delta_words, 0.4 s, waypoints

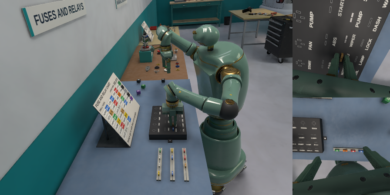R 91 507 1309, 0 100 0, -17 0 99, 110. L 94 709 971, 0 100 -2, 100 0 -10, 13. Base. Camera 765, -4 48 88, 100 8 0

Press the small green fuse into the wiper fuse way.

R right 0 L up 6 near 1 open 2 B500500500
